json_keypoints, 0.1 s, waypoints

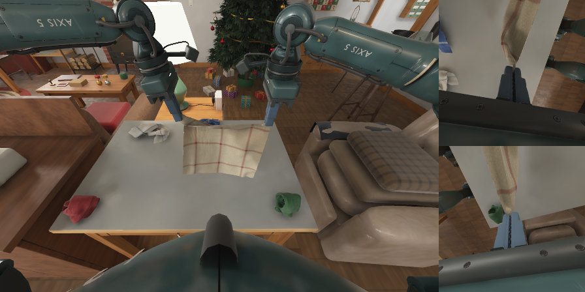R 467 -135 1061, 0 0 -100, 100 -5 0, 2. L 477 112 1070, 1 -20 -98, -100 -2 0, 2. Base. Head 0 45. Camera 111 0 1320, 71 0 -71, 0 -100 0
{"right": {"points": [466.8, -134.4, 1181.3, 456.1, -134.2, 1061.2, 477.8, -135.3, 1061.3]}, "left": {"points": [476.6, 136.4, 1187.3, 466.3, 111.8, 1069.8, 488.1, 112.3, 1069.8]}, "base": [0.0, 0.0, 0.000], "head": [-0.001, 0.786]}

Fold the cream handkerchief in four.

{"right": {"points": [457.3, -147.5, 1205.0, 445.6, -147.6, 1085.1, 467.9, -147.9, 1085.0]}, "left": {"points": [457.4, 120.4, 1209.7, 446.1, 98.4, 1091.7, 469.0, 98.7, 1091.7]}, "base": [0.0, 1.0, 0.000], "head": [-0.001, 0.791]}
